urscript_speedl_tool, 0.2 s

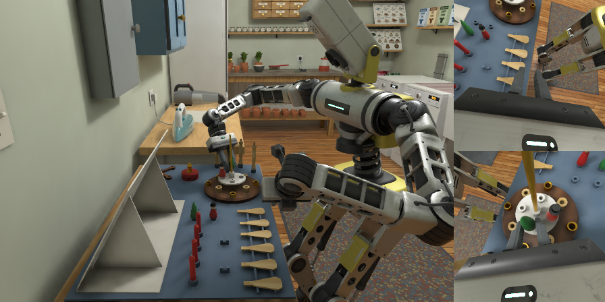R 13 472 1093, 36 74 -56, -85 2 -53, 25. L 133 401 695, -1 71 70, 100 0 1, 21. Base. Camera 562, 0 35 94, 100 0 0

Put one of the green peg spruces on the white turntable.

speedl(in_tool([-0.030, 0.003, 0.027, 0.12, -0.01, 0.01]), a=5) # right
rq_move(254) # right
speedl(in_tool([0.000, 0.000, 0.000, 0.00, 0.00, 0.00]), a=5) # left
rq_move(207) # left
set_base([0.000, 0.000, 0.00])
